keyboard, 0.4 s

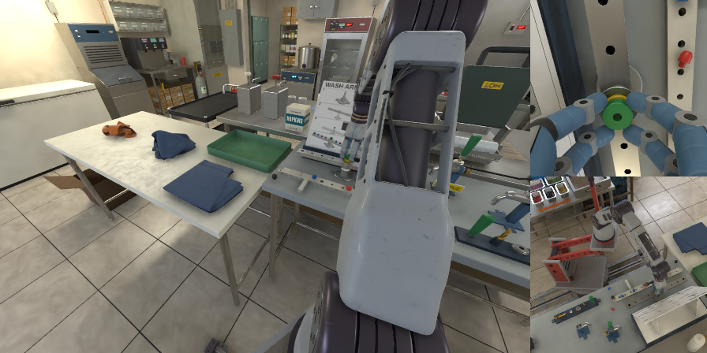R 344 404 682, 1 100 1, -57 2 -82, 17, tips 19 -18 147, 18 15 147, -18 12 147, -18 -13 146. Base. Head -31 37. Camera 1388, 0 60 80, 100 0 0

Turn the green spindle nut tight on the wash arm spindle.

> e5 x17 thumb 1 15 -6 index 0 -22 -9 middle 0 -18 -9 ring 0 16 -8
